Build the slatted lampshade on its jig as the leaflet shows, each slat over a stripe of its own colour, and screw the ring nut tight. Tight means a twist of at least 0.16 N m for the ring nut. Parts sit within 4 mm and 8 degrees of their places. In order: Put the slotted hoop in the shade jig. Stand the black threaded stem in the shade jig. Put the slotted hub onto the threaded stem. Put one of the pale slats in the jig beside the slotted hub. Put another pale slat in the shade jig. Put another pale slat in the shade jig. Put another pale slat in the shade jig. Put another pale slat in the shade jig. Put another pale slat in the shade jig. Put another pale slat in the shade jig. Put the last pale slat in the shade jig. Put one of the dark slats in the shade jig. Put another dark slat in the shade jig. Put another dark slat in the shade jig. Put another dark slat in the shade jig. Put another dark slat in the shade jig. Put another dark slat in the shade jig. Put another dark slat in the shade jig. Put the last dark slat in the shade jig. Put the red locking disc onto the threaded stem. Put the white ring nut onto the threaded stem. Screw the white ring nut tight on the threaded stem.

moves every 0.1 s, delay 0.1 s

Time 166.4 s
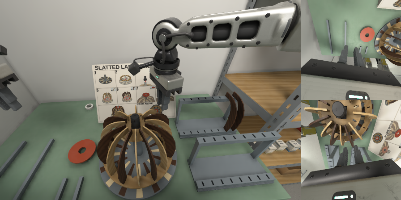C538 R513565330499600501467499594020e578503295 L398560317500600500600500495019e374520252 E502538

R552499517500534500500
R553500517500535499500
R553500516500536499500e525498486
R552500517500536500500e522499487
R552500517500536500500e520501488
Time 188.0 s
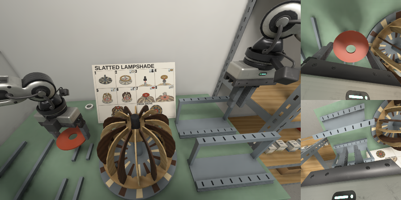C538 R564560322500600500400500491020e615514271 L430592318500600501600500495104e379522268 E502538

L536458496
L546459496e522474525
Re499496499 L551460498
L553466500
L553475501
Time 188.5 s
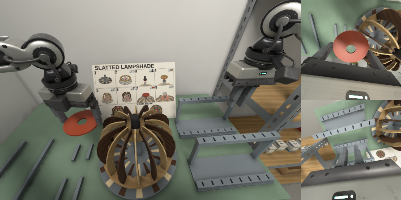C538 R564560322500600500400500491020e615512271 L451569316500600501600500495104e392509280 E502538

L553485501
L553493502
L551498502
L546501502e540491520
L536502501
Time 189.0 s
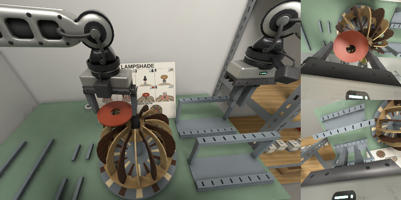C538 R564560322500600500400500491020e615512271 L479564317500600500600501495104e413503294 E502538

L522502500
L510503500
L503504500
L501504500
L500504500
